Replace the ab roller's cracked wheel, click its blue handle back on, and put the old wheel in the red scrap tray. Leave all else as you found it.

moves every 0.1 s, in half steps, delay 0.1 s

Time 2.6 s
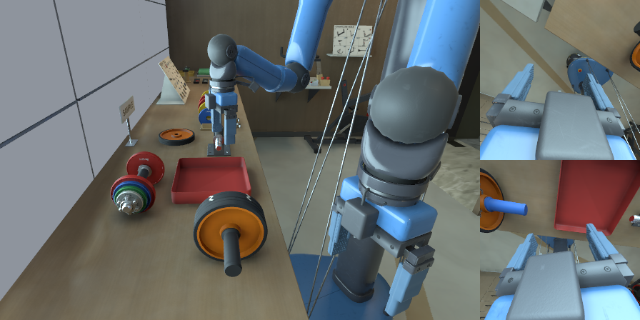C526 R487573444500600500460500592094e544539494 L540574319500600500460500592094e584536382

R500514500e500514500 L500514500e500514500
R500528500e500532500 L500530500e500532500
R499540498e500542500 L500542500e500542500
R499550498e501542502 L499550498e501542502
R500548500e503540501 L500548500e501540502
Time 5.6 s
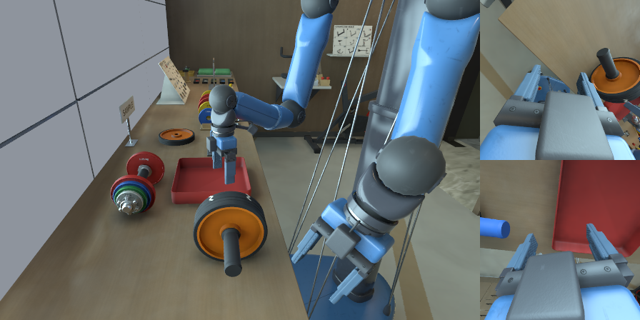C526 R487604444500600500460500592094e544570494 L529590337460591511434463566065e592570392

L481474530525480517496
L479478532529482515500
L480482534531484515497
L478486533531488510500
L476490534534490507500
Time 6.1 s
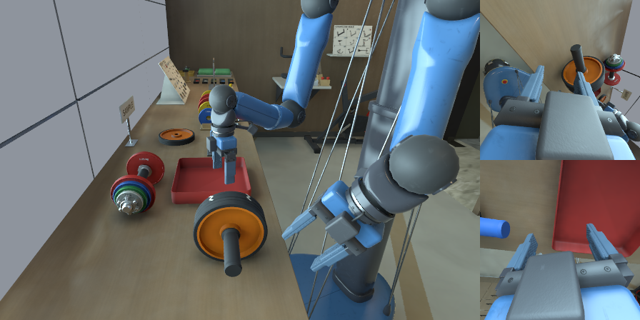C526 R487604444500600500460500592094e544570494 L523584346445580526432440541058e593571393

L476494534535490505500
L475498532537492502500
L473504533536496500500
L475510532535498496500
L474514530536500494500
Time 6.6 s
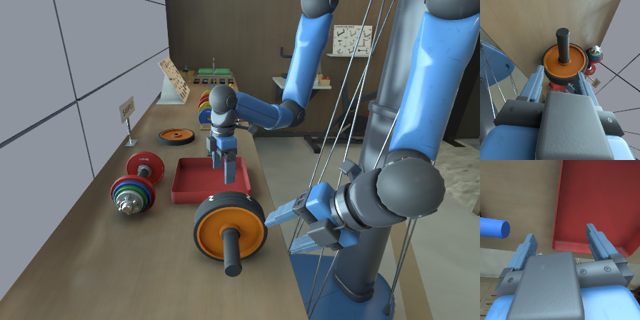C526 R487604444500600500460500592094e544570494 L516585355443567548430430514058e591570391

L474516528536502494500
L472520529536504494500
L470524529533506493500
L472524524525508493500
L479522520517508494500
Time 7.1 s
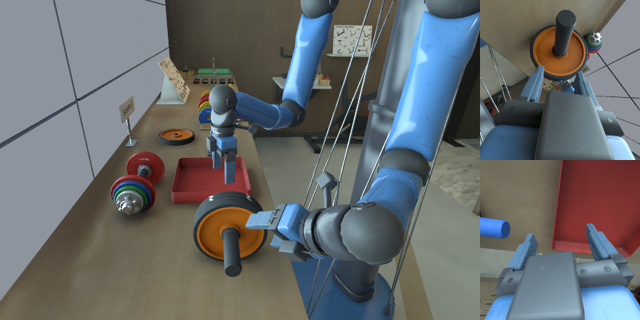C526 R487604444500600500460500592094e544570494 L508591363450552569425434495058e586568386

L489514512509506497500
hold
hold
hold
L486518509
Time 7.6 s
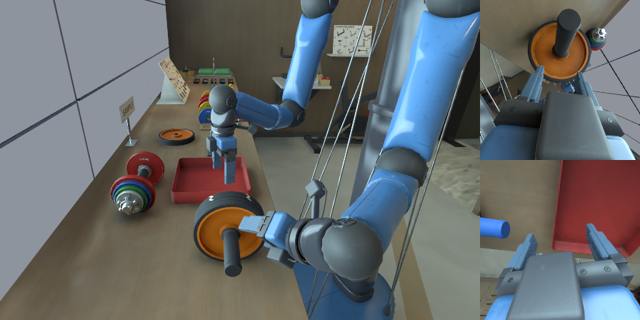C526 R487604444500600500460500592094e544570494 L507593364453549573424435495058e584567385

L467538520
L454550526502500499500
L449556530
L455552528499500498500
L465540523
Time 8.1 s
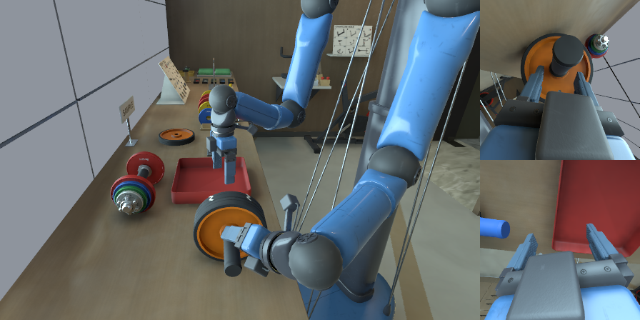C526 R487604444500600500460500592094e544570494 L496606371453549574423436494058e579566385

L475526515
L484518510500500500460
L491510505500500500460
L496504501500500500460
hold
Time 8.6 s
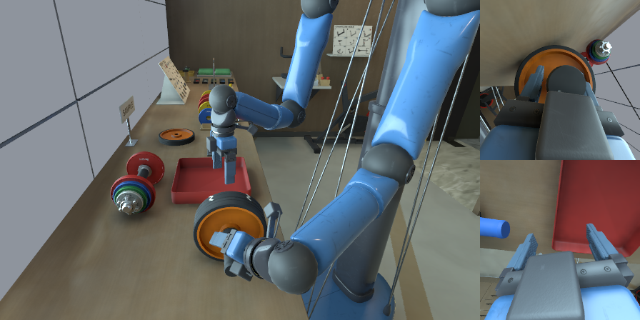C526 R487604444500600500460500592094e544570494 L491611374454549574423436495049e576565384

L500500500500500500460
L500498500500500500462
hold
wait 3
R499492498492500507500 L501480502
R495484498483500512492 L495458504501498502500
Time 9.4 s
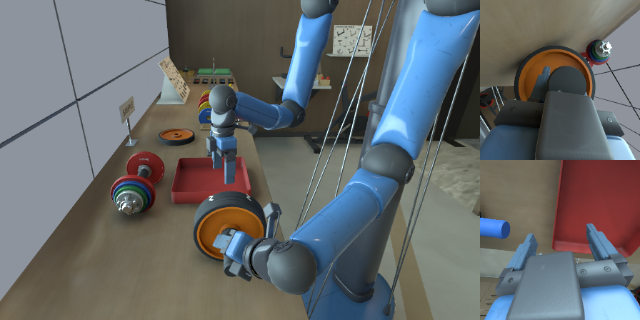C526 R487604443499600499460500592094e545570495 L491610374454549574423436495037e576565384

R487464498473500507500 L477438514508496510500
R478444499465500502484 L456428526516496516500
R468436500463502498500 L438432534521496518500
R458438502462500494492 L426440538522494520500
R453440504461500492500 L421452542522492520500
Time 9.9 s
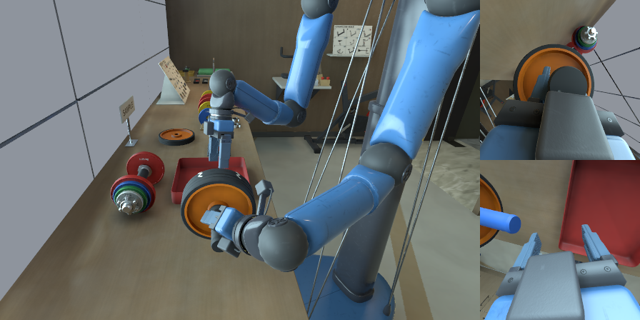C526 R481591443495595470461526588071e543571499 L480594380446536576431429485036e573564386

R451438504463500492492 L420456543522494522500
R451440504465498491500 L420458543522494522500
R450440502464496489496 L420460543522494522500
R448440503464496487500 L423460541522494520500
R447440506464494487500 L428460537519494519500
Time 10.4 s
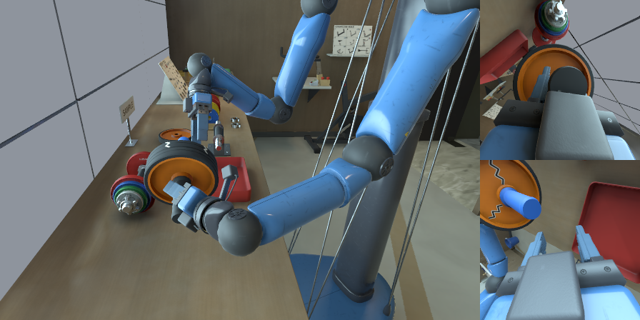C526 R467574444505579439463558572058e529567500 L458583392437509577447422466036e561559386

R445442506464496489500 L443468530515494514500
R444444504463498492500 L463476521511496509500
R446446502462498494500 L484484510506498506500
R449448499465500495500 L497490503
R456458494473502497500 L502494499
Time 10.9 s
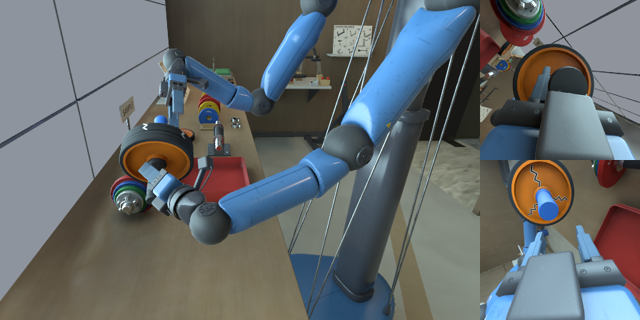C526 R451559445513552416467582546058e515560504 L447578398434496575456421457036e555555387

R464470489482500498500
R480484492491500499500
L502496499504500501500
R502500499
hold
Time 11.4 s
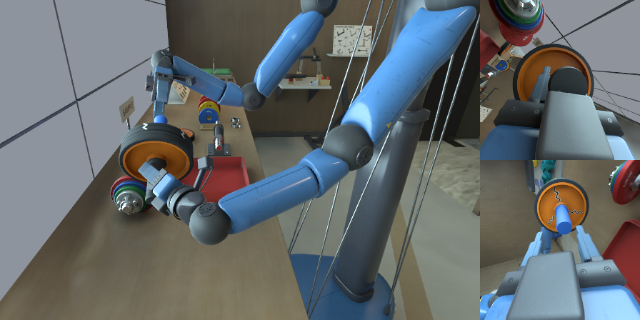C526 R444554444513542410469588536058e511558504 L447578398434495575456422456036e555555387

hold
hold
R503498501 L501494502
hold
L503494501
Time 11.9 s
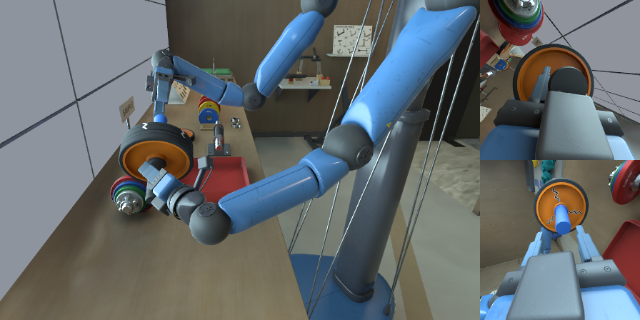C526 R444554444513542410469588537058e511558504 L447577398434496575456422456036e555555387

hold
hold
hold
R508516480496502501500
R511532458494502502500
R511536441
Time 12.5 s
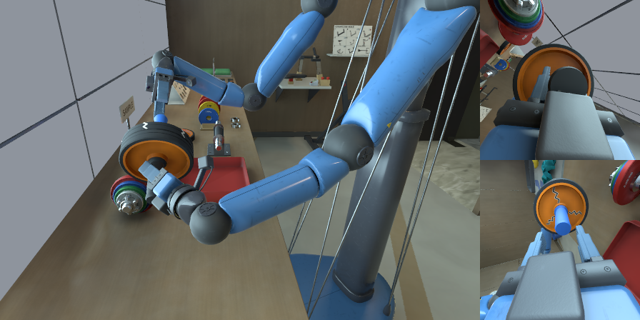C526 R445557441513541410469588535058e513559502 L447577398434496575456422456036e555555387

R513530432499500503500
R513530432
R511526439
R508518455 L503496501
R507510472500500500460
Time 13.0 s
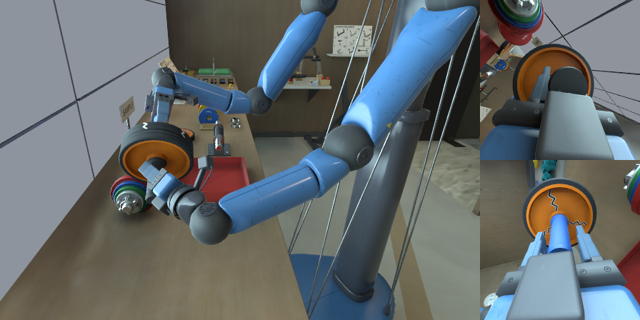C526 R448565423512540409468588534058e516560496 L447577398434495575456422456036e555555387

R504504486500500500460
R502500495500500500460
hold
R503498501498502501460
R503498501498500501466
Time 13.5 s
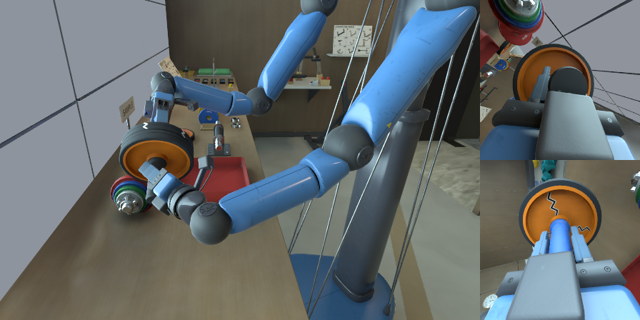C526 R448566420512540409468588534034e516560496 L447577398434495575456422456036e555555387

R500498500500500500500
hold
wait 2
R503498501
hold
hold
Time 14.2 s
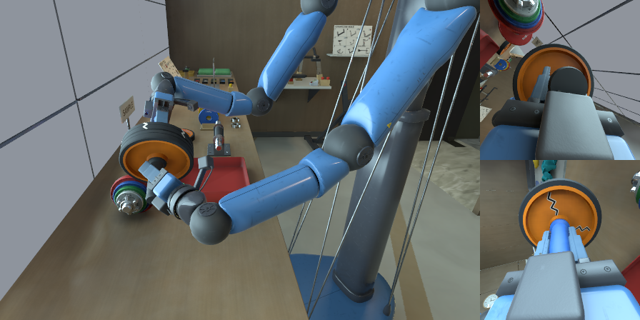C526 R448566420512540409468588534033e516560495 L447577398434495575456422456036e555555387

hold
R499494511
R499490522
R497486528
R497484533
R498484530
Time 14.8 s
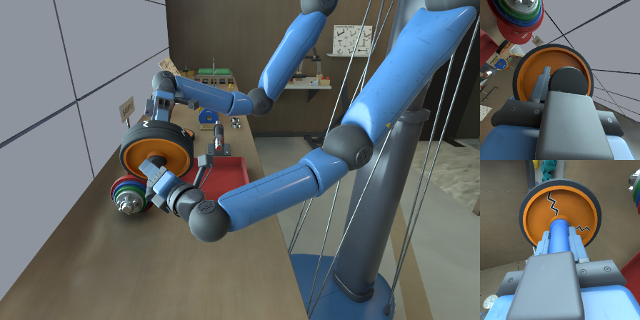C526 R448565424512540409468588534033e516560497 L447577399434495575456422456036e555555387

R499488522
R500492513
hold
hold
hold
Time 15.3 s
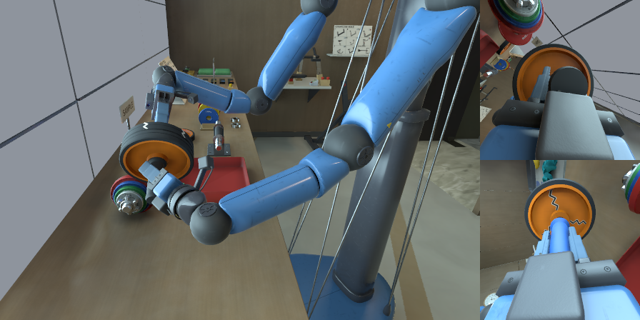C526 R447563428512540409468588534033e515560498 L447577398434495575456422456036e555555387

R498488526
R495476553
R493470570
R498472573503500501500
R525496548513500502500
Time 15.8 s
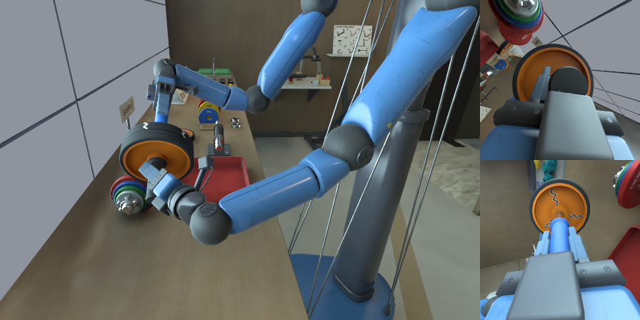C526 R446557442511540409468588535033e514560503 L447577398434495575456422456036e555555387

R556526516525500504500
R571546484532500506500
R574556464535498505500
R571560454537500504500
R567562454537500504500
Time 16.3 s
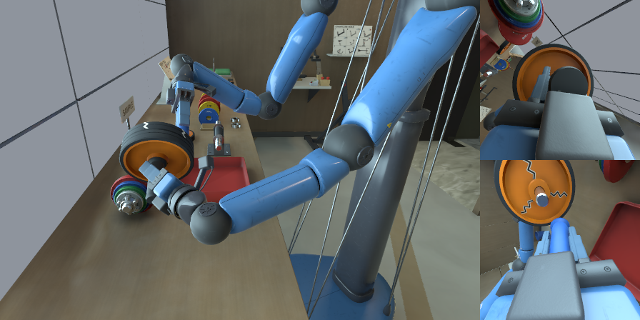C526 R463570437509566425465572559033e527566500 L447577398434495575456422456036e555555387

R563562455535500505500
R563562455535500505500
R563562455536500507500
R562560453536500507500
R560562454537500504500
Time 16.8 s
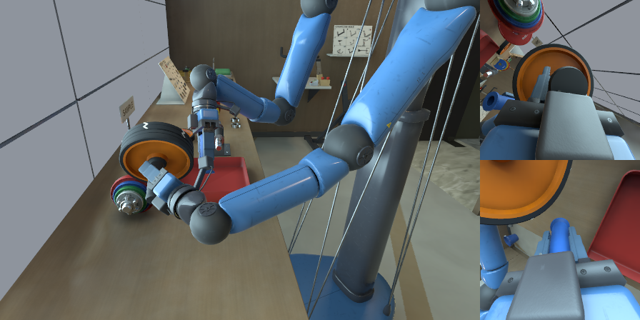C526 R480588424505588453462545580033e537568493 L447577398434495575456422456036e555555387

R558562454537500504500
R556564455535500505500
R555566458535500505500
R551568459535500505500
R548568462534500505500
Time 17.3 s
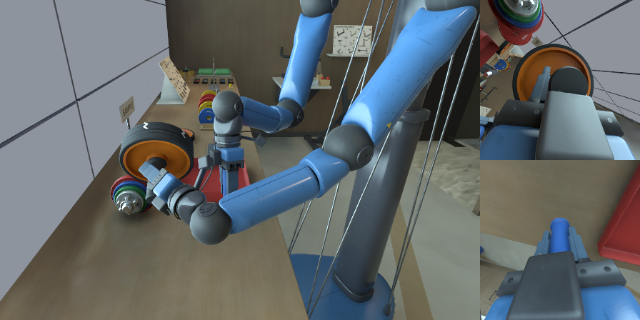C526 R495607411502599487461513591033e541566482 L447577398434495575456422456036e555555387

R535562473525500504500
R520552485513500502500
R509538495504500501500
R504526501500500500525
R501512502
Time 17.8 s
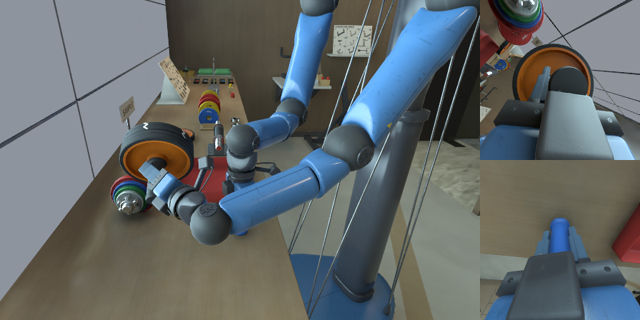C526 R500620407500600500461500592033e541564476 L447577398434495575456422456036e555555387

R501508502
hold
hold
hold
hold
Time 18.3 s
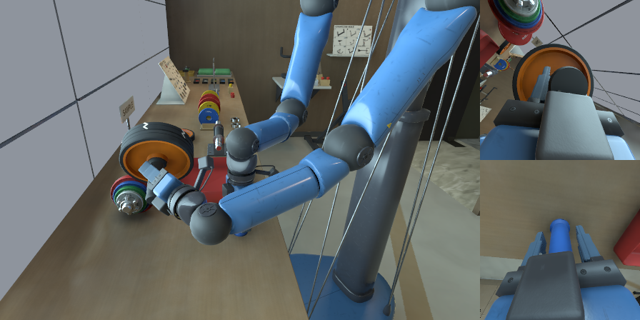C526 R500621407500600500461500592058e541565476 L447577398434495575456422456036e555555387

hold
R502498499
hold
hold
hold
R501472502
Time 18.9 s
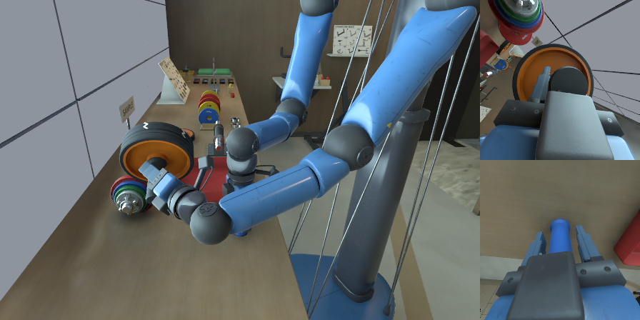C526 R500621407500600500461500592058e541564476 L447577398434495575456422456036e555555387

R501442502
R500418500
R500404500498500501500
R497404499485500505500
R492414501473500507503
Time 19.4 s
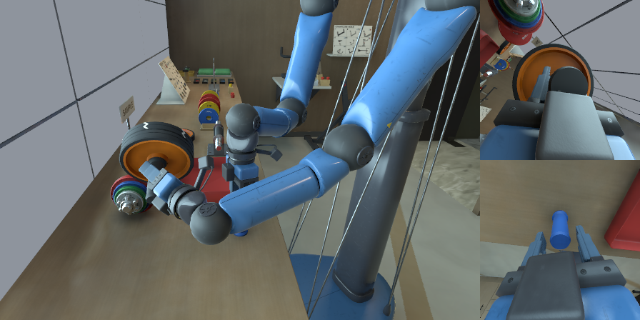C526 R500601407499600497461502592058e540564475 L447577398434495575456422456036e555555387

R480420509467500503500
R468424517463500498504
R456430526464500493500
R445434532465498491500
R437440539464496489500
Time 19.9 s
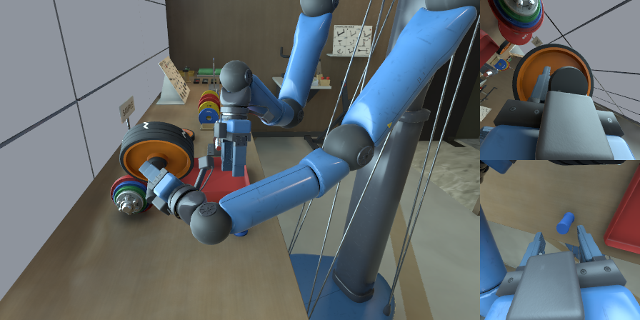C526 R491580411499594465461532586062e537566484 L447577398434495575456422456036e555555387

R432446542466496486504
R434454542466498488500
R435462539464500493500
R437466537463500496500
R437468539465500495500
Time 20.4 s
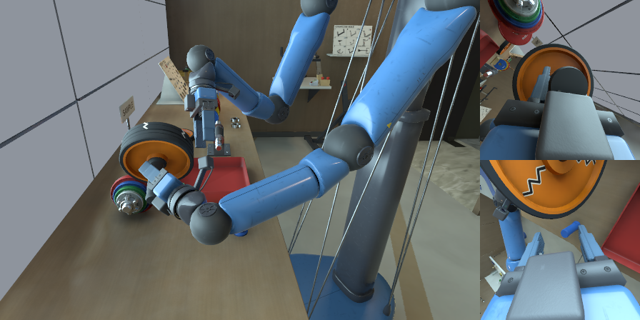C526 R473567422508576435463563569066e527565493 L447577398434495575456422456036e555555387

R435472539465500495500
R435476537465500495500
R432478536465500495500
R432480536465502495500
R441486527473502497500
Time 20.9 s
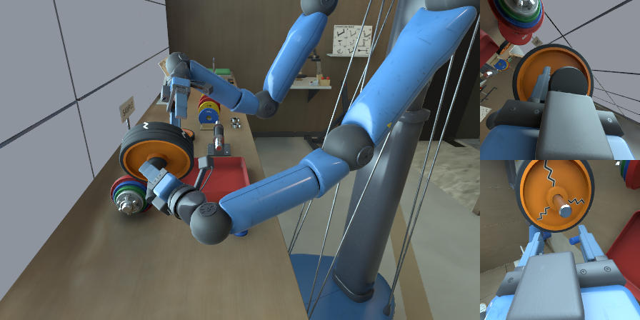C526 R454560433512549414466584543066e519562500 L447577398434495575456422456036e555555387

R457494515485500499500
R477498506494500500500
hold
hold
hold
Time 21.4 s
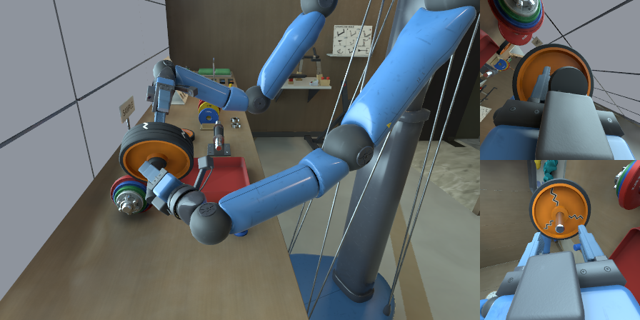C526 R446559436512539409467588534066e515560501 L447577398434495575456422456036e555555387

hold
R506510475
R509522446
R510528431
R511528428
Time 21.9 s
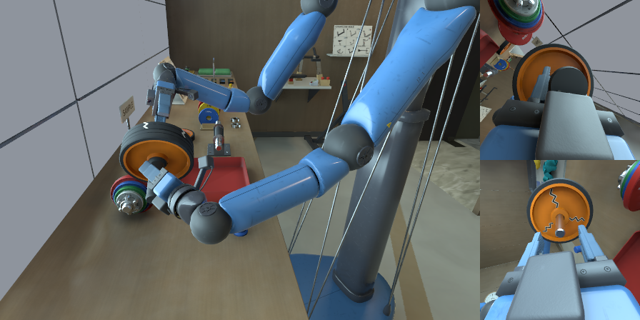C526 R447563428512539409468588534066e516560498 L447577399434495575456422456036e555555387

R511526435
R511524445
R508516461
R506510475500500500460
R502504489500502500460
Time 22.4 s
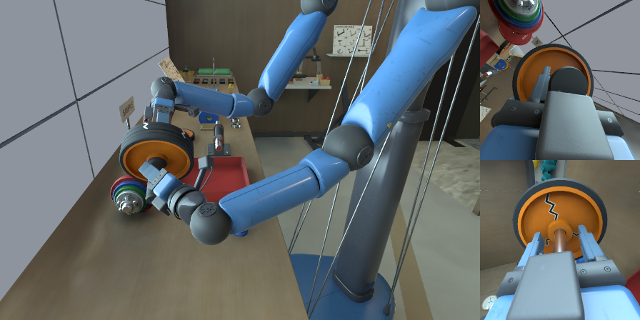C526 R449569413512540409468588534066e516560493 L447577398434495575456422456036e555555387

R502500495500500500460
R502498499500500500500
R503498501500500500460
R503498501500500500460
R500498500500500500490
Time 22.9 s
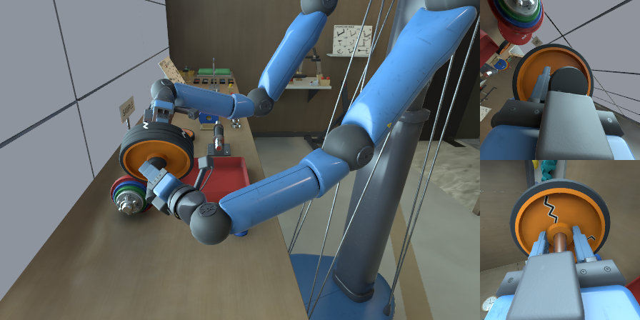C526 R449570412512540409468588534046e517560493 L447577398434495575456422456036e555555387

R500498500500500500490
R503498501500500500490
hold
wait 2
L501496502500500500500
hold
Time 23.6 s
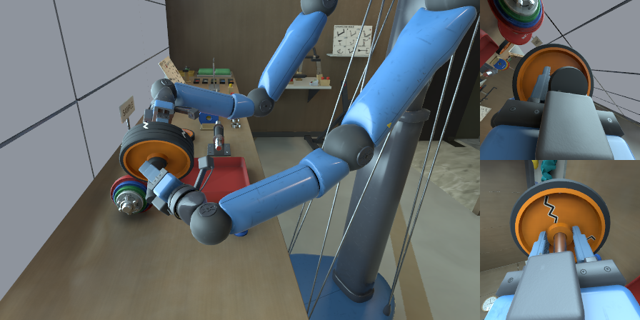C526 R449570412512540409468588534046e517560493 L447577398434495575456422456036e555555387

hold
R499490522
R495478546
R492472562
R492468568
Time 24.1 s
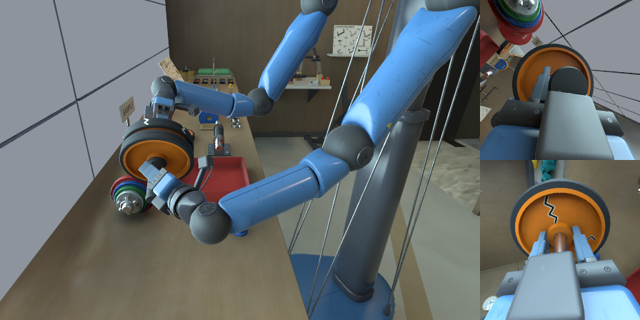C526 R448567419512540409468588535046e516560496 L447577398434495575456422456036e555555387

R492468568
R491468567 L502498499
R491470567
R489474572503500501500
R480488583511500502500
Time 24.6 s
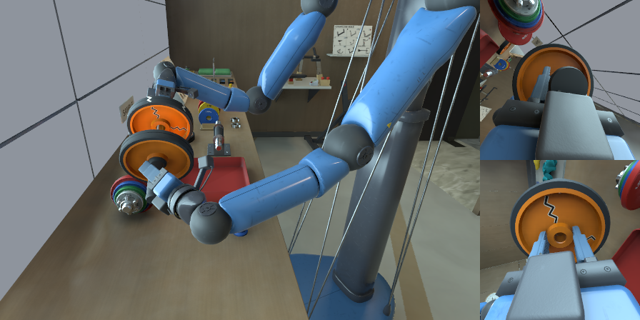C526 R446559438511540409468588535046e514560503 L447577398434495575456422456036e555555387

R474504596522500503500
R469518600529502505500
R464524599530506509500
R464528597530510513500
R465530595529514517500
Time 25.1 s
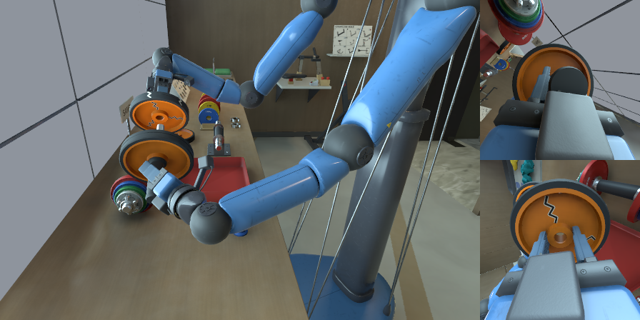C526 R438563464506560420465576555046e508556510 L447577398434495575456422456036e555555387

R464536593531514517500
R466540592532510514500
R467546590534506512500
R469550589536502507500
R472554586536498500500
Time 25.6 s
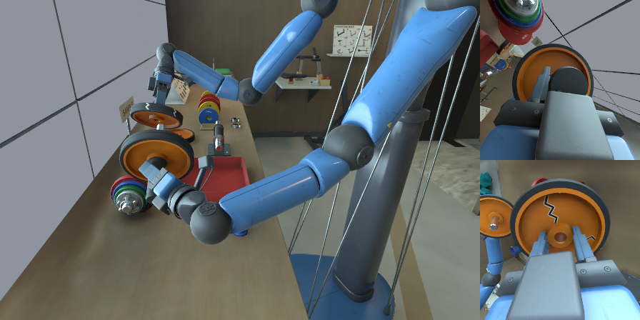C526 R428574490491581442463551578046e507555515 L447577398434495575456422456036e555555387

R476558578536494494500
R482560570533492486500
R484562563530490483500
R483572561531494491500
R484584558534498499500
